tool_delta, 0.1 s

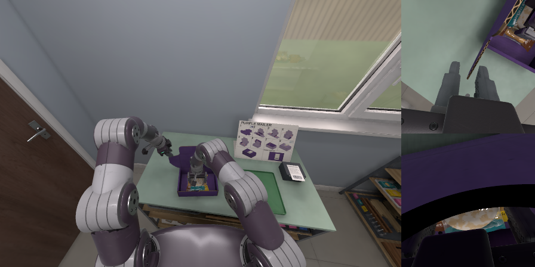R -20 838 432, 0 100 0, 100 0 1, 90. L -184 640 506, 23 95 23, 32 15 -94, 24. Base. Camera 884, 0 69 73, 100 0 0

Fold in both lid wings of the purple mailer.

R500499492500500500500 L500500500500500500500 B500500500
